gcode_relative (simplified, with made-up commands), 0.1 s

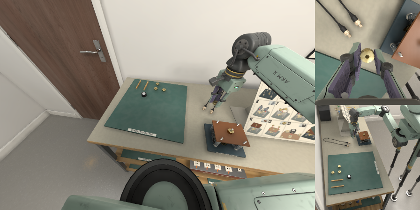R 623 -216 135, 1 0 -100, -94 -34 -1, 24. Base. Camera 234 12 496, 67 10 -74, 15 -99 0

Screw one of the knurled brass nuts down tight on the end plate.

G91 G1 X-22.8 Y-13.4 Z2.7 A0.0 B-0.1 C4.4 S16.2
